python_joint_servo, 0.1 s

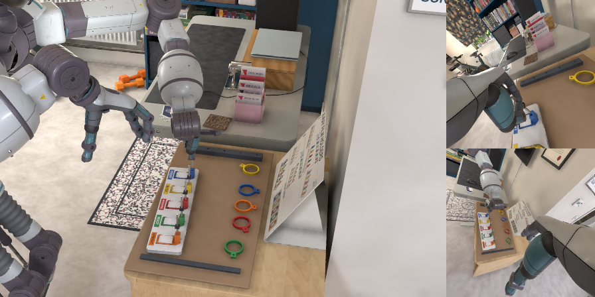R joints 82 91 -29 130 111 -74 -1, 477 -342 524, 0 0 -100, 72 70 0, 119, tips 21 -14 152, 30 130 154, 6 130 155. L joints 115 35 -120 110 -105 105 -4, 595 233 116, 0 12 -99, 13 -98 -12, 0, tips 24 -47 132, 28 -68 134, 9 -55 79. Torso joints 468. Camera 739 -1412 1230, -2 84 -55, 100 4 3
right.servo_j([1.436, 1.589, -0.508, 2.267, 1.935, -1.298, -0.022])
right.gripper.move(0.119)
right.move_thumb(0.021, -0.014, 0.152)
right.move_index(0.030, 0.130, 0.154)
right.move_middle(0.006, 0.130, 0.155)
left.servo_j([2.004, 0.609, -2.101, 1.921, -1.828, 1.839, -0.067])
left.gripper.move(0.000)
left.move_thumb(0.024, -0.047, 0.132)
left.move_index(0.028, -0.068, 0.134)
left.move_middle(0.009, -0.055, 0.079)
torso.move(0.468)

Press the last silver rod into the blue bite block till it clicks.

right.servo_j([1.435, 1.591, -0.509, 2.267, 1.935, -1.296, -0.024])
left.servo_j([2.001, 0.608, -2.101, 1.917, -1.827, 1.837, -0.070])
left.move_thumb(0.025, -0.052, 0.131)
left.move_index(0.028, -0.064, 0.133)
